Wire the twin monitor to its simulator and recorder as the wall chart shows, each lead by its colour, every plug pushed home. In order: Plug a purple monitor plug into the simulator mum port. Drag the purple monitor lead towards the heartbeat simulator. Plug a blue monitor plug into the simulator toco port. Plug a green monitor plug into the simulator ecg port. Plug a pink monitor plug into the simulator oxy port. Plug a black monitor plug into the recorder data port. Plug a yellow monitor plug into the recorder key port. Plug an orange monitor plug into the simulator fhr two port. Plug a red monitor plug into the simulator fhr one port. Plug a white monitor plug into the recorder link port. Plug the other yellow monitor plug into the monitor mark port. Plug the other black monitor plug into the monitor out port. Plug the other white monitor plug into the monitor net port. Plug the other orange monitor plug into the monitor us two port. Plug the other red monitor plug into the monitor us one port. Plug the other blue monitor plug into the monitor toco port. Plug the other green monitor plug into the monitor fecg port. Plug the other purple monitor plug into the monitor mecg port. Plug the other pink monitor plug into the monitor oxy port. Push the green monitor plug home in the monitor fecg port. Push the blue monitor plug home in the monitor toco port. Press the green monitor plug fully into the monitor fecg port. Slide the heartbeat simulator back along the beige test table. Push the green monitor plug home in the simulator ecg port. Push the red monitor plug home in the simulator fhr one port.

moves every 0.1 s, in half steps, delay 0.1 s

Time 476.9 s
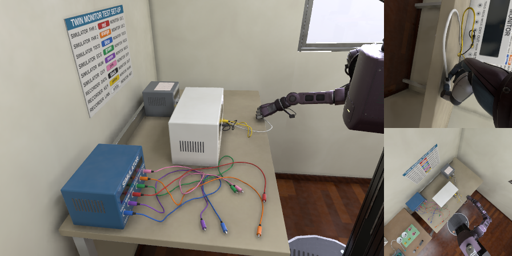C530 R582666563461566565414500449002t514528590i515549592m506537558r492534552l483534547e674619518

R492428494500496500500t502513493i503487492r500500498l500500498
R477424484500482500500t501509496i502491495m500500497r500500498e502466531
R452436471498464499500t501509495r500500498l500500498e481456551
R433456460498452499500t501511494i502489493m500500498r499501498e459462554
R425472457498446499500t501513493i502487492m500501498l500501498e442480544
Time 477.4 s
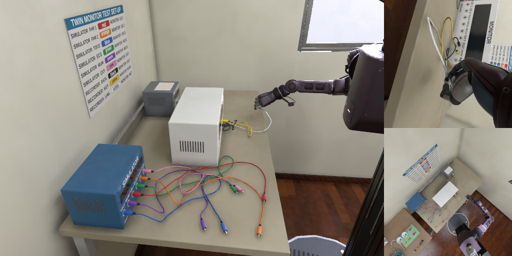C530 R573650558449566555427500432002t515528590i518548592m506537554r492534549l482534544e672611526

R426484455496444499500t502515492i501486490e428502530
R431490456496444499500t503516491i500484489r500501499
R435496456494444501500t504518490i503482487
R438502459493448503500t504520488i504481486r500501499
R448504463495456504500
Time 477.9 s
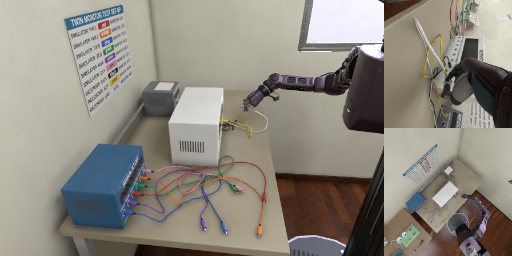C530 R555648546430568522468497405003t513528590i515549592m506538553r492535547l482535543e651614531

R459504471496466502500
R475502480497478500500t505518489i504483487r500501500
Rt504513493i503487491m500501499r500501499l500501500
Rt503509496i502491494
hold
